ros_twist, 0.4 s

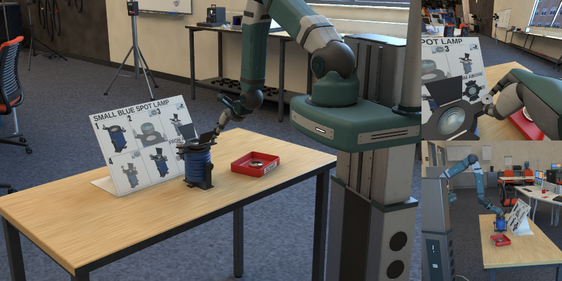R 210 -503 175, 53 -25 -81, -43 -90 0, 10, tips 12 30 123, 15 64 125, 7 45 63. Base. Camera 846 1191 745, -33 -89 -31, -94 35 -2

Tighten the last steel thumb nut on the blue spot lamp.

twist: {linear: {x: 0.003, y: -0.002, z: 0.000}, angular: {x: 0.11, y: 0.30, z: 0.28}}
gripper: {position: 0.011}
thumb: {thumb_x: -0.018, thumb_y: -0.055, thumb_z: 0.017}
index: {index_x: -0.009, index_y: 0.058, index_z: 0.020}
middle: {middle_x: 0.000, middle_y: 0.000, middle_z: 0.000}
cmd_vel: {linear: {x: 0.000, y: 0.000}, angular: {z: 0.000}}
